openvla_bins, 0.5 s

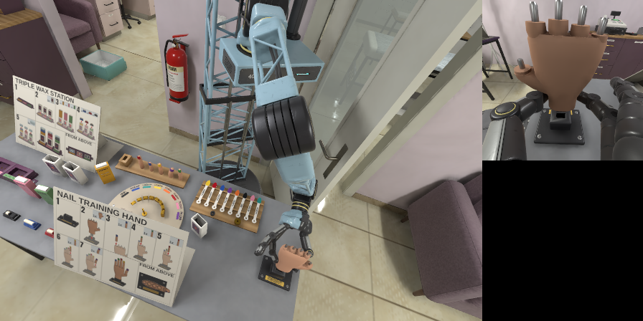R 152 338 750, -35 84 -41, -93 -34 9, 46, tips 0 -36 175, 30 95 176, 0 33 177, -30 95 176. Base. Camera 884, 15 -64 -76

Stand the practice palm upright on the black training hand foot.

127 135 136 138 132 125 51 128 128 128 128 128 128 128 128 128 128 128 128 128 128 128
